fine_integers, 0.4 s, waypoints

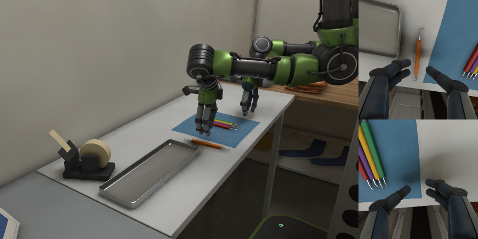R 314 9 43, -1 0 -100, 8 -100 0, 30, tips 0 -24 146, 12 23 146, -12 23 146. L 321 288 67, 0 -1 -100, 19 -98 1, 30, tips 0 24 145, 12 -23 147, -12 -23 147. Base. Camera -139 1041 470, 56 -73 -39, -79 -61 1
31449,924,4289,31381,1203,-88,2957,0,-2380,14559,1151,2283,14634,-1152,2290,14625,32140,28836,6717,31153,3014,-12,3010,0,2421,14510,1151,-2279,14663,-1151,-2319,14671,0,0,0

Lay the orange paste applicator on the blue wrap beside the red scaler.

31440,923,4288,31377,1204,-87,2939,0,-2389,14555,1152,2295,14628,-1151,2224,14616,32153,29092,4595,31278,3029,-47,3021,0,2273,14458,1151,-2132,14610,-1152,-2173,14619,14,8,0
